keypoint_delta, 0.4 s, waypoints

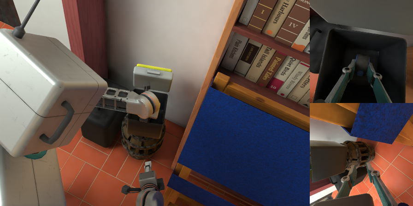R 104 1488 482, 4 73 68, 27 65 -71, 30. L 89 1473 725, 7 93 35, 98 0 -21, 31. Camera 1832, 7 88 46, 100 -8 0

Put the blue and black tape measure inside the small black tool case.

R500499500501501500501501500 L500521500470499506531499493
